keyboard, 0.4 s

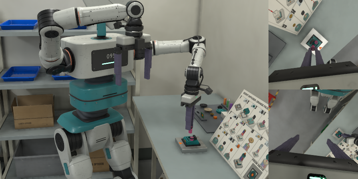R 1 348 1179, 0 100 0, 78 0 62, 128. L 268 637 1380, 0 100 0, -53 0 -85, 15. Base. Camera 1514, 0 31 95, 100 -1 0

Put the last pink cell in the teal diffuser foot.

L> d1 f30 x8
